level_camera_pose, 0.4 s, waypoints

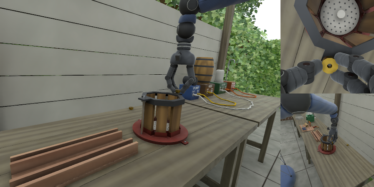R 192 111 693, 0 100 0, -83 0 55, 15, tips 0 -18 176, 15 21 177, -15 16 177. Base. Camera 297, 1 20 98, 100 -6 0
R548528423500600500417500555015t500500500i500500500m500500500 B500500500

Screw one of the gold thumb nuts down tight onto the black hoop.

R548528423500600500469499595018t500499500i500502500m500502500
